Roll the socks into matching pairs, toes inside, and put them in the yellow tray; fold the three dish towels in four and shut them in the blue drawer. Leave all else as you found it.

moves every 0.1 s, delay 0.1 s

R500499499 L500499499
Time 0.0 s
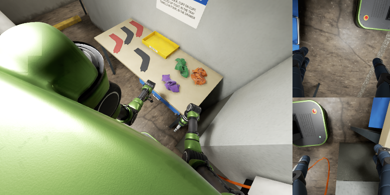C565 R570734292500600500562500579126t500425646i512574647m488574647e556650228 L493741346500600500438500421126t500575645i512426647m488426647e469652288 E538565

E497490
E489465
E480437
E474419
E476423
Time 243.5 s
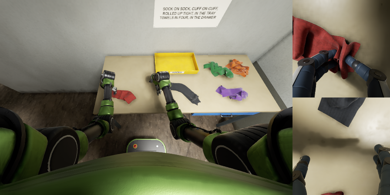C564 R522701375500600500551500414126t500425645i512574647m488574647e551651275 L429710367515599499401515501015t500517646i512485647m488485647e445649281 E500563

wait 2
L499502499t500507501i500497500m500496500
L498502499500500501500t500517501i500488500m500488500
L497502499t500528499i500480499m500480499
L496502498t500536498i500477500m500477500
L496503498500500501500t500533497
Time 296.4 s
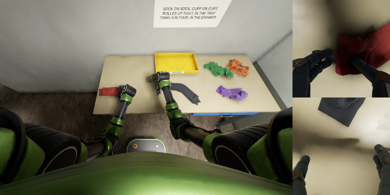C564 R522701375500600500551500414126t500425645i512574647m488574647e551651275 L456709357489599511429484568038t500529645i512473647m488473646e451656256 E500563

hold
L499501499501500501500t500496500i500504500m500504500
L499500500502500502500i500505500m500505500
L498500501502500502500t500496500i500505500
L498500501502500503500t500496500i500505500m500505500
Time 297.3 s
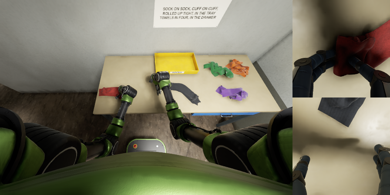C564 R522701375500600500551500414126t500425645i512574647m488574647e551651275 L455709358485598515429479568025t500523645i512481647m488481646e451656255 E500563

L497500501503500503500t500496500i500505500m500505500
L497500501503500503500t500496500i500505500m500505500
L498500501503500503500t500496500i500505500m500505500
L498500501503500503500t500496500i500505500m500505500
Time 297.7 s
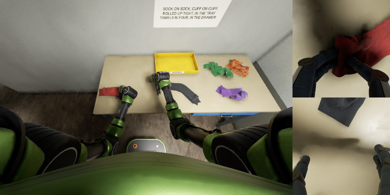C564 R522701375500600500551500414126t500425645i512574647m488574647e551651275 L454709359482597518430474567015t500519645i512486647m488486647e451656255 E500563

L498500501503500503500t500496500i500506500m500505500
L497500501503500503500t500496501i500506500m500505500
L497500501503500504500t500496501i500506500m500506500
L497500501503500503500t500495500i500507499m500506500
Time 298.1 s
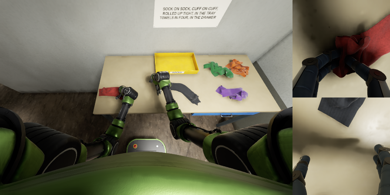C564 R522701375500600500551500414126t500425645i512574647m488574647e551651275 L454709360478595521431469566006t500515646i512492647m488491647e451656254 E500563

L498500501t500493499i500507499m500507499
Lt500497499i500505499m500505499
L499500500501500501500t500488495i500510496m500509496
Lt500479490i500517491m500516492
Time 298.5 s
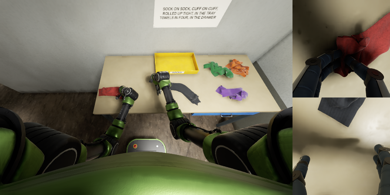C564 R522701375500600500551500414126t500425645i512574647m488574647e551651275 L453709360476594523432467565003t500514647i512494648m488494648e451656254 E500563

Lt500473486i500522488m500521489
Lm500520489
Li500521489
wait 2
L499498500498499498500
L498495501495499495500
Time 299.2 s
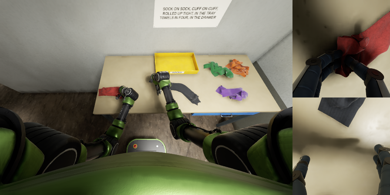C564 R522701375500600500551500414126t500425645i512574647m488574647e551651275 L453709360475594524432466565001t500513646i512495648m488495647e451656254 E500563

L497491502492498491500
L496488503490497488500
L494487505488496486500
L494486505487495485500
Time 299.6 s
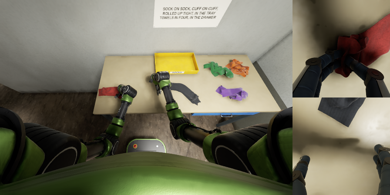C564 R522701375500600500551500414126t500425645i512574647m488574647e551651275 L452707361482597517429475566001t500513646i512494648m488495647e451656256 E500563

L493487505487494484500
L494487505488493483500
L494488505488492483500
L494489505488491483500
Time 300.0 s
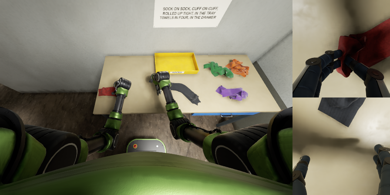C563 R517698375500600500551500414126t500425645i512574647m488574647e547648276 L446701361498600503422496562001t500513646i512494648m488495647e447652263 E500563

L493490504488491483500
L493492504488490483500
L493493505489491483500
L493495505489491482500
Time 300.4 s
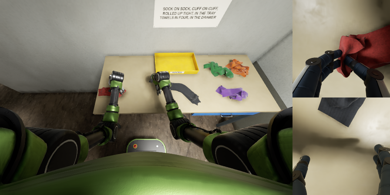C563 R518698375500600500551500414126t500425645i512574647m488574647e547648276 L445698363516598491418519554001t500512646i512494648m488495647e446649272 E500563

L492496505490490482500
L491497504491490482500
L490499504492489482500
L489500504493489482500
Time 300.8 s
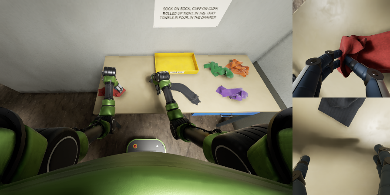C563 R518698375500600500551500414126t500425645i512574647m488574647e547648275 L443697364536592483418540542001t500512645i512494648m488494647e442647280 E500563

L488500504493488482500
L488500504493488482500
L487500504493488481500
L487501504494488482500
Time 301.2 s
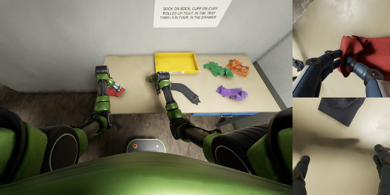C563 R518698375500600500551500414126t500425645i512574647m488574647e547648275 L440697366555581481424558528000t500511645i512494648m488494647e437644286 E500563

L486501503495488482500
L485502502495487482500
L484504501496486483500
L484507502497486484500
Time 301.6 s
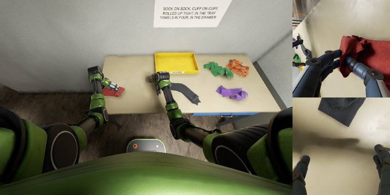C563 R518698375500600500551500414126t500425645i512574647m488574647e547648275 L436697367572568485434574515000t500511645i512494648m488494647e431641290 E500563

L487510501498487487500
L491511500499490491500
L495510499500493495500
L498509499
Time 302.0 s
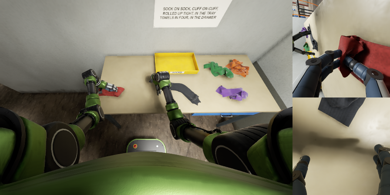C563 R518698375500600500551500414126t500425645i512574647m488574647e547648275 L432700368583555494445583504000t500511645i512494648m488494648e426639291 E500563

L500506498500498499500
L501503499500499500500
hold
L501500499
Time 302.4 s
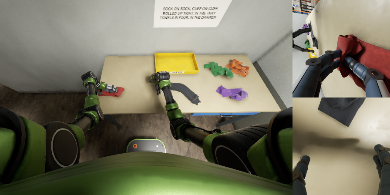C563 R518698375500600500551500414126t500425645i512574647m488574647e547648275 L431702368584554497447584502000t500511645i512494648m488494648e425639291 E500563

hold
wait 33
L501499499500500507500
L503498499500500515500t500481491i500516491m500515492
L504498499501500521500t500491496i500505495m500505496
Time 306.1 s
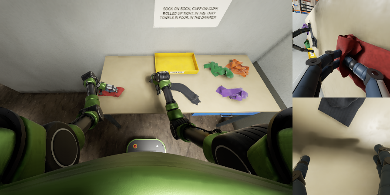C563 R518698375500600500551500414126t500425645i512574647m488574647e547648275 L431702368584555497445584502000t500511645i512494648m488494648e426639291 E500563

L505497499501500524500t500499500i500497498m500497499
L505498498501500524500t500501501i500496499m500496499
L504498499501500524500i500497499m500496499
L503499499501500524500i500498499
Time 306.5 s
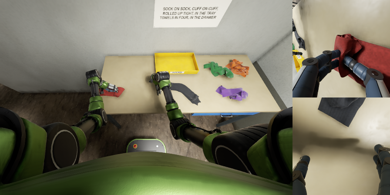C563 R518698375500600500551500414126t500425645i512574647m488574647e547648275 L432703368569573497428569503004t500511645i512490647m488490647e431643286 E500563

L504500499501500525500
L504500499501500525500i500499500m500501500
L505500499501500525500
L505500499501500525500
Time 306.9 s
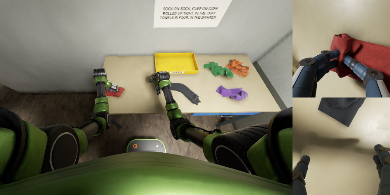C563 R518698375500600500551500414126t500425645i512574647m488574647e547648275 L432703368548588498412548503007t500512646i512488646m488488646e437645283 E500563

L505500499501500525500
L505501499501500525500i500501500
L505501499501500523500
L504501499501500517500t500500499
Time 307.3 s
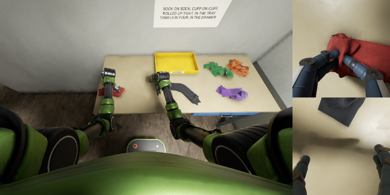C563 R518698375500600500551500414126t500425645i512574647m488574647e547648275 L433704368519598499402520503006t500512646i512488646m488489646e443646281 E500563

hold
Li500500501
Li500500501
Lt500499500
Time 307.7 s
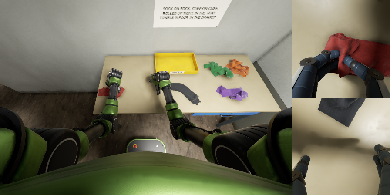C564 R522701375500600500551500414126t500425645i512574647m488574647e551651275 L438706369508600499400508504006t500512645i512489646m488489646e449649281 E500563

Lm500501500
hold
Lt500504500i500496500m500497500
L499500499500500501500t500514500i500486501m500487501
L498500499t500521500i500476500m500477500
L497500499500500502500t500515500i500475499m500476499
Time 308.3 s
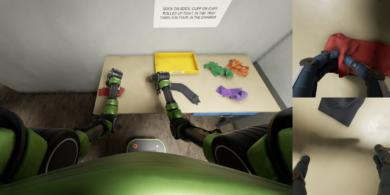C564 R522701375500600500551500414126t500425645i512574647m488574647e551651275 L438707369508600499400508504013t500516645i512486647m488486647e449649281 E500563

L497499499i500480499m500481499
L497499499500500502500i500491499m500491499
L497499499501500502500i500503500m500502500
L497499499501500502500i500508501m500507501
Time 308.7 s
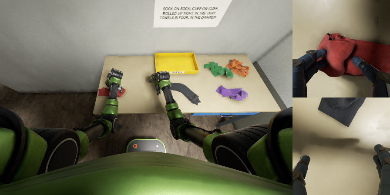C563 R518698375500600500551500414126t500425645i512574647m488574647e547648275 L432704368506600499400506503051t500531646i512462646m488463646e445646281 E500563

L497499499500500502500
L497499500500500502500i500505500
L497499500500500502500
L497499500500500502500
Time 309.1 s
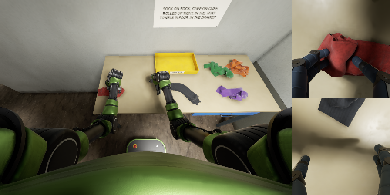C563 R518698375500600500551500414126t500425645i512574647m488574647e547648275 L431704368504600499400504503045t500531646i512469647m488469647e445646281 E500563

L496499499500500502500
L496499499500500502500
L496499499500500502500
L497499499501500502500
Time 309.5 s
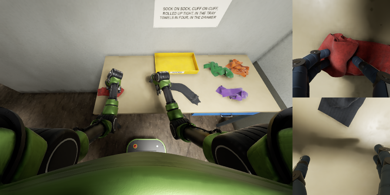C563 R518698375500600500551500414126t500425645i512574647m488574647e547648275 L430704368502600499400502503044t500531646i512470646m488470647e445646281 E500563

L497499499501500502500
hold
L499499499500500501500
hold
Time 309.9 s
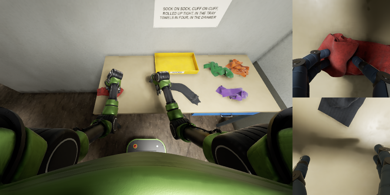C563 R518698375500600500551500414126t500425645i512574647m488574647e547648275 L429704368500600500400500503044t500531646i512470646m488470647e445646281 E500563

hold
hold
L500495499i500499500
L500491499
L500487499
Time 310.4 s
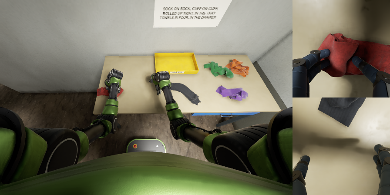C563 R518698375500600500551500414126t500425645i512574647m488574647e547648275 L429703368500600500400500503044t500531646i512470646m488470647e445646281 E500563

L500486499
L500486499
L500486499
L500486499
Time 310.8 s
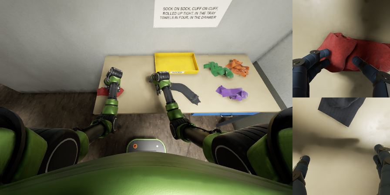C563 R518698375500600500551500414126t500425645i512574647m488574647e547648275 L429699368500600500400500503044t500531646i512469646m488470647e445646281 E500563

L501486499
L505489499500500502500
L509492499500500503500
L513494499500500504500
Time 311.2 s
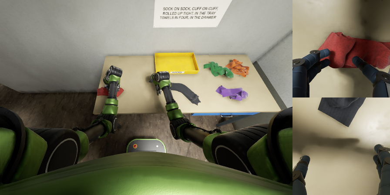C563 R518698375500600500551500414126t500425645i512574647m488574647e547648275 L429696368499600500400499503044t500531646i512469646m488470647e445646281 E500563

L515495499500500505500
L515495499500500505500
L515496499501500505500
L514496498501500505500
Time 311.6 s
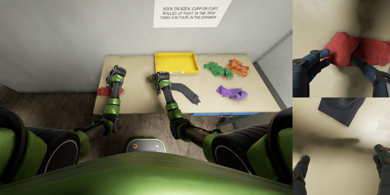C563 R518698375500600500551500414126t500425645i512574647m488574647e547648275 L433694368494600500400494504044t500531646i512469646m488470647e447646281 E500563

L514496498500500505500
L510497498500500504500
L507498499
hold
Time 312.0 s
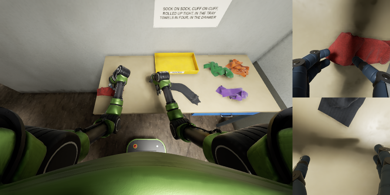C563 R518698375500600500551500414126t500425645i512574647m488574647e547648275 L437693368489599500401489504044t500531646i512469646m488470647e449646281 E500563

hold
hold
L501500498500503501500
L502501498500506501500
L503502497501511502500
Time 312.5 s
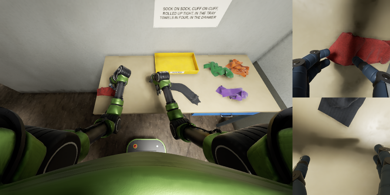C563 R518698375500600500551500414126t500425645i512574647m488574647e547648275 L438693368488599500401488504044t500531646i512469646m488470647e450646281 E500563

L504502497501515503500
L505503496501518504500
L506504496501520504500
L506504496501520504500
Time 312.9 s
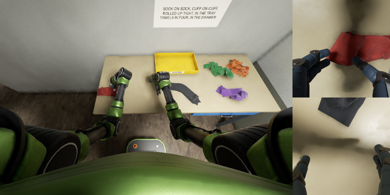C563 R517698375500600500551500414126t500425645i512574647m488574647e547648275 L439694367486599503403486517044t500531646i512469646m488470647e450648277 E500563

L506504496501519504500
L505502496502516504500
L504502496501513503500
L502500498501509502500
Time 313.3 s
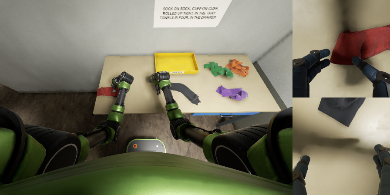C563 R517698375500600500551500414126t500425645i512574647m488574647e547648275 L440696366483598507409481536044t500531646i512469646m488470647e450650271 E500563

hold
hold
hold
hold
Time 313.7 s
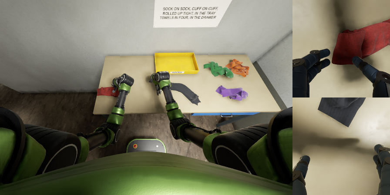C563 R517698375500600500551500414126t500425645i512574647m488574647e547648276 L441696366481598509412479543044t500531646i512469646m488470647e449650269 E500563

L500504499t500498500i500501500m500502500
L500508499t500494499i500504500m500505499
L500512499500500499500t500498500i500501500m500502500
L500513499t500501500i500501500m500499500
L500513499m500498500
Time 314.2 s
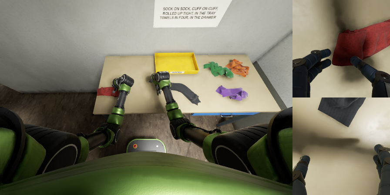C564 R522701375500600500551500414126t500425645i512574647m488574647e551651275 L446700367482598509413480544038t500527645i512471646m488473646e453653269 E500563

L500513499
L500513499
L500513499
L500512499
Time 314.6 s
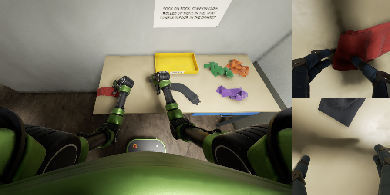C563 R518698375500600500551500414126t500425645i512574647m488574647e547648276 L441702366482598509412480543042t500530645i512471646m488471647e449650269 E500563

L500512499
L500509499500500499500
hold
hold
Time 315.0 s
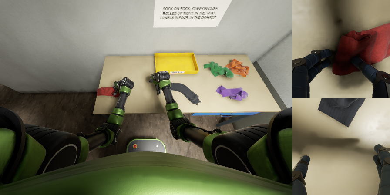C564 R522701375500600500551500414126t500425645i512574647m488574647e551651275 L445709367482598509412480544042t500530645i512471646m488471647e453653269 E500563

hold
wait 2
L499500499500500501500t500495500i500505500m500505500
L499500500501500502500
L498500500502500503500m500505500
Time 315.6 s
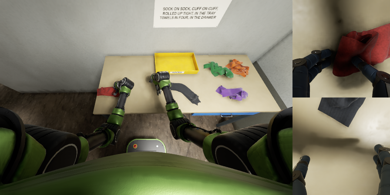C564 R522701375500600500551500414126t500425645i512574647m488574647e551651275 L445709367482598509412480544039t500529645i512473646m488473647e453653269 E500563

L498500501502500504500t500495500i500505500m500505500
L498500500502500504500t500495500i500505500m500505500
L498500501502500504500t500495500m500505500
L498500500502500504500t500495500i500505500m500505500
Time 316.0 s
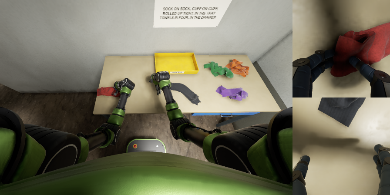C563 R517698375500600500551500414126t500425645i512574647m488574647e547648276 L440706367478597511413475543027t500524646i512479646m488479647e449650269 E500563

L497500500502500504500t500495500i500505500m500505500
L497500500502500504500t500495500m500505500
L497500501502500504500t500495500i500505500m500505500
L497500501502500504500t500495500i500505500m500505500
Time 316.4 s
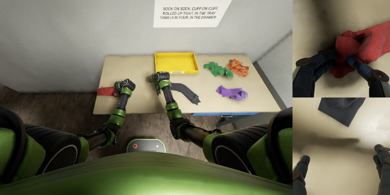C564 R522701375500600500551500414126t500425645i512574647m488574647e551651275 L444709368474596513414471543019t500520646i512483646m488484647e454653269 E500563

L497500501502500504500t500494500i500505500m500505500
L497500500502500504500t500494500i500505500m500505500
L498500500502500503500t500494500i500505500m500506500
L498499500502500503500t500494500i500505500m500506500
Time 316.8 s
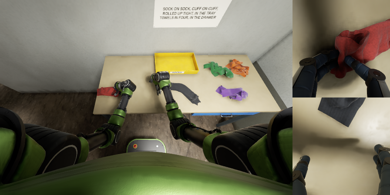C564 R522701375500600500551500414126t500425645i512574647m488574647e551651275 L443709368470594515416467542010t500515646i512488647m488488647e454653269 E500563

L497500500502500503500t500493499i500506499m500506499
L497500501501500504500t500498499i500506499m500507499
L497500501501500504500i500507499m500507499
Lm500507499
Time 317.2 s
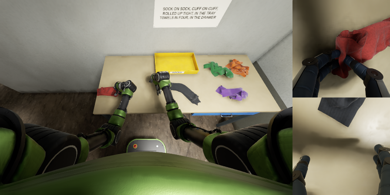C564 R522701375500600500551500414126t500425645i512574647m488574647e551651275 L442709369467593517417463542005t500514647i512491647m488492648e454653268 E500563

Li500507499m500507499
Li500507499
Lt500491497i500506497m500506497
Lt500482492i500512493m500513493
Lt500474487i500518490m500519490
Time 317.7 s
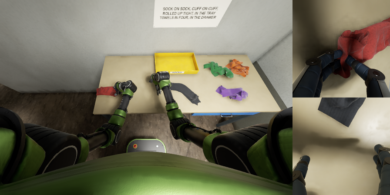C564 R522701375500600500551500414126t500425645i512574647m488574647e551651275 L441709369465592517418461541003t500515647i512495647m488496648e454653269 E500563

Lt500473486i500519490m500520489
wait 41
L500497499499499497500
L502495500498499494500
L503491501496498489500
L504489503494497486500
